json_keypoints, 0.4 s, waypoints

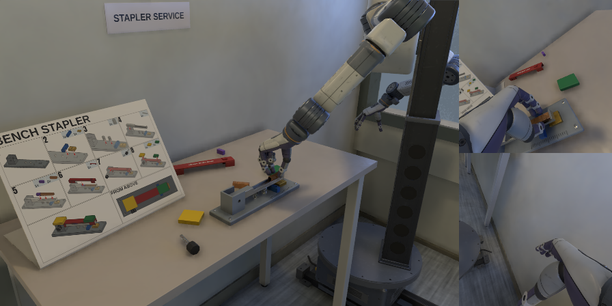R 100 -380 710, 0 0 -100, 97 26 0, 96, tips 15 -12 123, 21 106 124, 4 106 125, -13 107 122, -28 104 102. L 269 629 865, 2 -2 -100, -97 24 -3, 16, tips 15 -29 124, 24 -58 126, 6 -62 125, -10 -43 56, -22 -42 50. Base. Camera -40 1607 1339, 39 -84 -38, -91 -42 0
{"right": {"points": [100.3, -380.3, 829.8, 44.5, -395.0, 709.7, 156.5, -365.0, 710.0], "thumb": [15.0, -12.0, 123.1], "index": [21.1, 105.6, 124.2], "middle": [3.9, 106.3, 125.3], "ring": [-12.5, 106.7, 121.6], "little": [-28.1, 104.4, 102.2]}, "left": {"points": [266.3, 631.6, 985.2, 251.5, 633.7, 864.8, 286.6, 625.1, 865.8], "thumb": [15.0, -28.7, 124.4], "index": [23.9, -58.3, 125.7], "middle": [5.8, -61.5, 125.3], "ring": [-10.1, -43.2, 55.7], "little": [-22.1, -42.1, 50.5]}, "base": [0.0, 0.0, 0.000]}

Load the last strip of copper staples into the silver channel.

{"right": {"points": [100.2, -380.4, 829.8, 44.4, -395.1, 709.7, 156.5, -365.1, 709.9]}, "left": {"points": [275.2, 632.7, 1013.0, 249.7, 642.8, 892.4, 304.8, 619.1, 893.7], "thumb": [15.0, -19.3, 124.5], "index": [23.9, -74.4, 125.6], "middle": [5.8, -74.1, 125.3], "ring": [-10.0, -40.9, 62.5], "little": [-21.4, -40.1, 57.6]}}
